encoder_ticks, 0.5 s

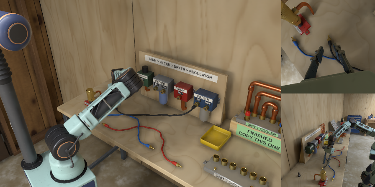R joints 3 65 63 89 -59 42 -7, 506 430 62, 8 40 -92, 98 -20 0, 42. Torso joints 393. Base. Camera -163 -827 992, 48 70 -52, 81 -59 -4
2079,2788,2761,3058,1381,2531,1972,42,393,0,0,2048

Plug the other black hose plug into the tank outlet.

2022,2819,2712,3004,1363,2508,2014,31,393,0,0,2048
